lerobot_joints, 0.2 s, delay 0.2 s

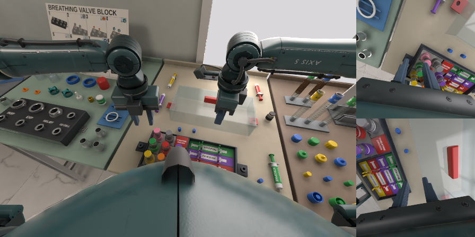R joints 94 41 -95 116 -88 86 1, 393 -130 955, 0 1 -100, 96 -27 0, 32. L joints 94 36 -95 118 92 -87 82, 373 106 955, -1 1 -100, 2 -100 -1, 33. Torso joints 390. Base. Head 0 52. Camera 104 0 1311, 62 0 -79, 0 -100 0
{"right_j1.pos": 94.4, "right_j2.pos": 40.6, "right_j3.pos": -95.4, "right_j4.pos": 116.2, "right_j5.pos": -88.3, "right_j6.pos": 85.9, "right_j7.pos": 1.1, "right_grip.pos": 29, "left_j1.pos": 93.9, "left_j2.pos": 36.5, "left_j3.pos": -94.7, "left_j4.pos": 117.9, "left_j5.pos": 92.4, "left_j6.pos": -87.1, "left_j7.pos": 82.2, "left_grip.pos": 30, "t1.pos": 390.3, "forward.pos": 0.0, "left.pos": 0.0, "turn_left.pos": 0.0, "pan.pos": 0.0, "tilt.pos": 52.0}

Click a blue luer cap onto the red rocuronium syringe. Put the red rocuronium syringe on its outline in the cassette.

{"right_j1.pos": 94.1, "right_j2.pos": 47.4, "right_j3.pos": -96.5, "right_j4.pos": 100.1, "right_j5.pos": -88.5, "right_j6.pos": 86.2, "right_j7.pos": 8.2, "right_grip.pos": 29, "left_j1.pos": 89.1, "left_j2.pos": 16.9, "left_j3.pos": -95.8, "left_j4.pos": 100.7, "left_j5.pos": 88.5, "left_j6.pos": -84.3, "left_j7.pos": 70.7, "left_grip.pos": 25, "t1.pos": 393.2, "forward.pos": 0.0, "left.pos": 0.0, "turn_left.pos": 0.0, "pan.pos": 0.0, "tilt.pos": 51.8}
